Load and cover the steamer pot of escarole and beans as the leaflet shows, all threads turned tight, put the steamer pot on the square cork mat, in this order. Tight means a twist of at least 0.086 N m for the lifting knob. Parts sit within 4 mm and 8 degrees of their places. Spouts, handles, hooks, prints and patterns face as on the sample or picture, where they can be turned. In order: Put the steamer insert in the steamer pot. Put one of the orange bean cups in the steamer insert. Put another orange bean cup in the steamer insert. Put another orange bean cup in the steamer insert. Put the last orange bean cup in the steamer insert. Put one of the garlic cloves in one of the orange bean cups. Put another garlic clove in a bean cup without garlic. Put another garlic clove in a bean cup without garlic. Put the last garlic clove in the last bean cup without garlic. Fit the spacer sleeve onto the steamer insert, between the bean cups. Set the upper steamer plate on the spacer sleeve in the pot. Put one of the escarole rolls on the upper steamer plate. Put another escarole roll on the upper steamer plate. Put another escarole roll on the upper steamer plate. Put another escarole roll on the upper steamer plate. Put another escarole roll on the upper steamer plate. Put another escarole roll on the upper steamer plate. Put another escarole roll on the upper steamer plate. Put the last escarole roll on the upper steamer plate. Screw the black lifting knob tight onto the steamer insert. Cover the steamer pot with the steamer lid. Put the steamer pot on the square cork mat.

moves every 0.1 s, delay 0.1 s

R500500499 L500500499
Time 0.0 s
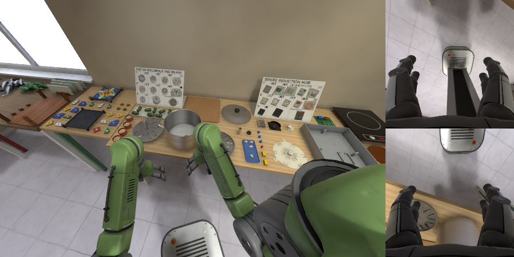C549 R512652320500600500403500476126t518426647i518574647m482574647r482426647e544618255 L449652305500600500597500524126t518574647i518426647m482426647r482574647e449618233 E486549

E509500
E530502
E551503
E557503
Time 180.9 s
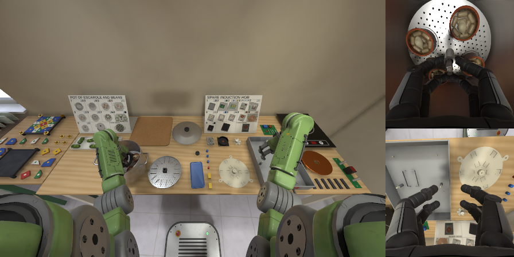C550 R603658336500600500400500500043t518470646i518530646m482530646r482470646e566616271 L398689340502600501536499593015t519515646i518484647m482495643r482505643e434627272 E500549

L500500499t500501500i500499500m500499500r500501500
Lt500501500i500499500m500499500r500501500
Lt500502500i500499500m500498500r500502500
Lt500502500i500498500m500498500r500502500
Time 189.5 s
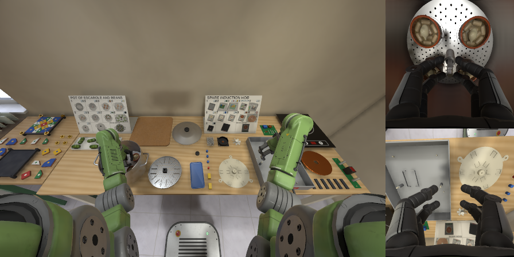C550 R603659336500600500400500500043t518470646i518530646m482530646r482470646e566617271 L398690342500600500500500600019t518518647i518483648m482486647r482514647e434628274 E500549

Lt500495498i500507497m500504498r500495498
Lt500487495i500517493m500512494r500487494
Lt500481492i500526488m500520489r500480489
Lt500480492i500528487m500520489r500480489
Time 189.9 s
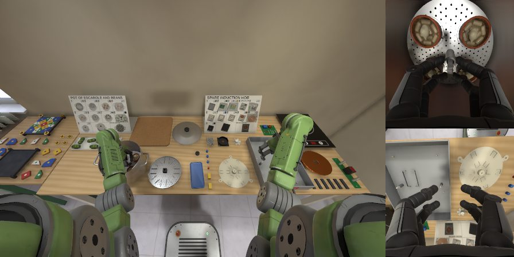C550 R603659336500600500400500500043t518470646i518530646m482530646r482470646e566617271 L398690342500600500500500600016t518517646i518485646m482494643r482505644e434628274 E500549

L500498499m500517491
L500496499
L500494499t500484493i500523489m500513493r500487493
L500494499t500490496i500516494m500506498r500494497
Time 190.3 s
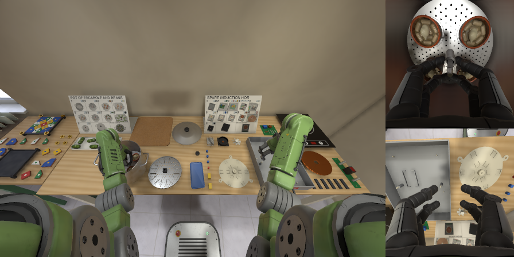C550 R603659336500600500400500500043t518470646i518530646m482530646r482470646e566617271 L398689342500600500500500600015t519516646i518485646m482494643r482505643e434628274 E500549

L500495499t500492497i500513496m500503499r500496499
Lt500491496i500515495m500505498r500495498
Lt500488495i500518493m500508496r500492496
Lt500486494i500521491m500510495r500489494
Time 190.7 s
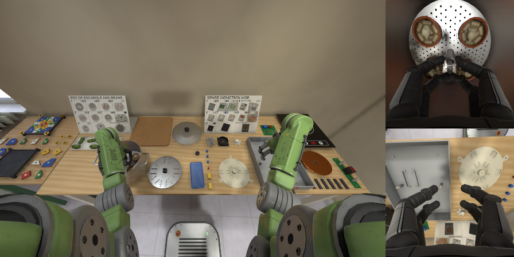C550 R603659336500600500400500500043t518470646i518530646m482530646r482470646e566617271 L398687342500600500500500600016t519517647i518484647m482494644r482506644e434627274 E500549

Lt500484494i500523490m500513494r500487493
L500500499t500482492i500526487m500516491r500484491
L500502499t500481492i500527487m500517491r500483491
L500504499
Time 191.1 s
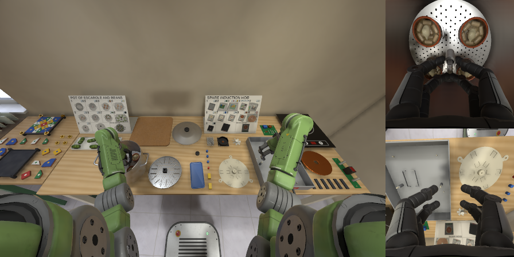C550 R603659336500600500400500500043t518470646i518530646m482530646r482470646e566617271 L398688342500600500500500600015t519516646i518485647m482495643r482505643e434627274 E500549

L500504499
L500503499t500491496i500514494m500509496r500491496
Lt500501500i500501500m500501500r500500501
Li500499500m500499500r500501500
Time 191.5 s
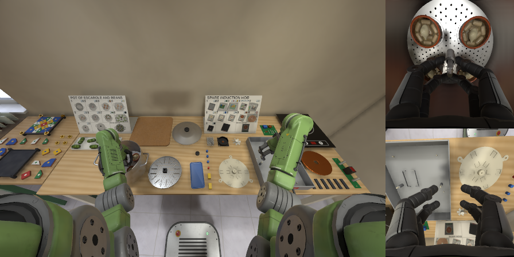C550 R603659336500600500400500500043t518470646i518530646m482530646r482470646e566617271 L398690342500600500500500600016t519517647i518485647m482494643r482506644e434628274 E500549

Lt500501500i500498500m500498500r500501500
Lt500501500i500498500r500502499
Lt500502500i500498500m500498500r500502500
Lt500506499i500494499m500490501r500511501
Lt500505500i500495500m500488502r500512502
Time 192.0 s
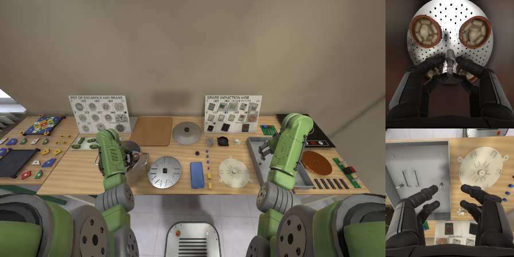C550 R603659336500600500400500500043t518470646i518530646m482530646r482470646e566617271 L398690342500600500500500600024t519521647i518481647m482490644r482510644e434628274 E500549

Lt500502500m500489502r500511502
Li500499500m500493502r500507502
L500496499m500496501r500504501
L500490499
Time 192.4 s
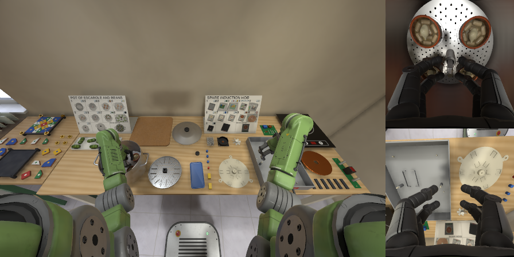C550 R603659336500600500400500500043t518470646i518530646m482530646r482470646e566617271 L398690342500600500500500600029t519523647i518478647m482480646r482521646e434628274 E500549

L500483499m500498500
L500476499r500501500
L500476499
L500480498
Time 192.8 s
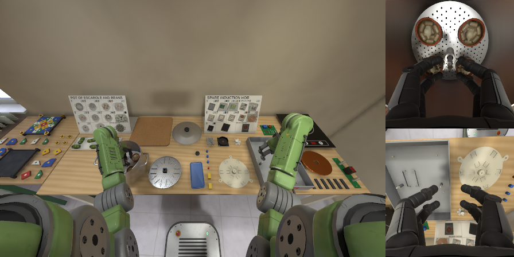C550 R603659336500600500400500500043t518470646i518530646m482530646r482470646e566617271 L398681342500600500500500600029t519523647i518478647m482478646r482522646e434625274 E500549

L500487499
L500494499
hold
hold
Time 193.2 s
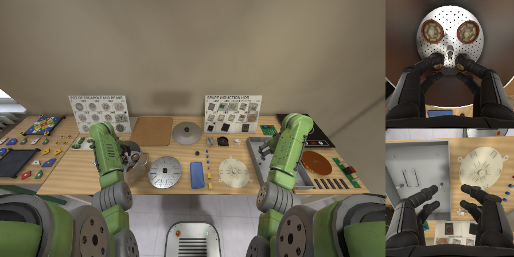C550 R603659336500600500400500500043t518470646i518530646m482530646r482470646e566617271 L398677342500600500500500600029t519523647i518478647m482477646r482522646e434623274 E500549

L500493499
L500485499t500503500i500497500m500497500r500503500
L500477499t500504500i500495500m500496500r500505500
L501473499r500504500
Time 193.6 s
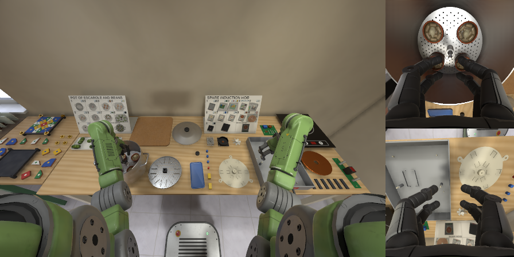C550 R603659336500600500400500500043t518470646i518530646m482530646r482470646e566617271 L398671342500600500500500600033t519525647i518476647m482476646r482524647e434621274 E500549

L507480499500495500500
L515490499500488500500
L526496499500479500500
L537499499500471500500
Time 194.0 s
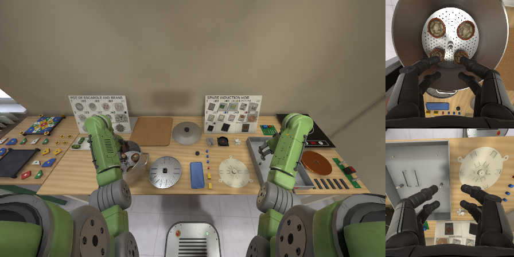C550 R603659336500600500400500500043t518470646i518530646m482530646r482470646e566617271 L402666342500600500487500599038t519527647i518473647m482474646r482527647e436620273 E500549

L547500498500464500500
L552500498500460499500
L554500499500457499500
L553500499500457499500e516507496
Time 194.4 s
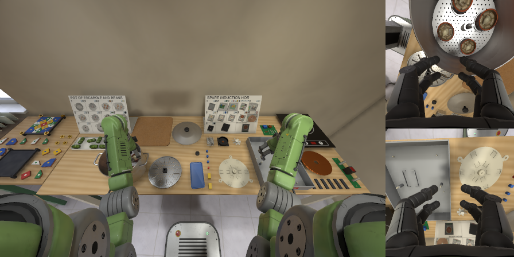C550 R603659336500600500400500500043t518470646i518530646m482530646r482470646e566617271 L423666342500600501437499578038t519527647i518473647m482474646r482527647e444625270 E500549

L553500499500457499500e515502496
L551503499500458499500e514501497
L545512499500464499500e512505497
L536522499500471499500
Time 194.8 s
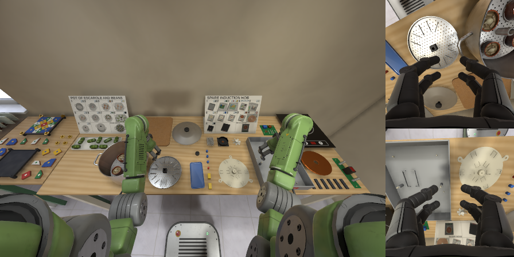C550 R603659336500600500400500500043t518470646i518530646m482530646r482470646e566617271 L446667342499600500403499525038t519527647i518473647m482474646r482527647e450627267 E500549

L523532499500481499500
L511537499500489499500
L503531499
L500519499
